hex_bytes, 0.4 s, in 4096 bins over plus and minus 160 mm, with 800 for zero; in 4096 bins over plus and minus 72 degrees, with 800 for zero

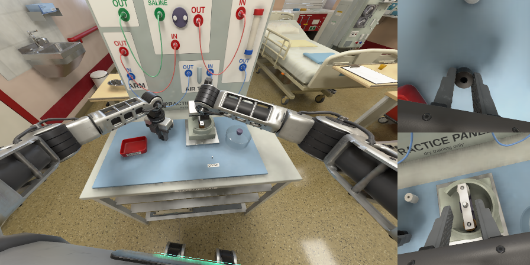R 13 380 447, -6 79 61, 100 0 10, 34. L -174 502 415, 0 100 0, 93 0 -38, 24. Base. Head 6 48. Camera 533, 0 75 66, 100 0 0

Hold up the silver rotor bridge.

7E97FF820800800800AFD8067FD7D8800800800ABE800800800800800
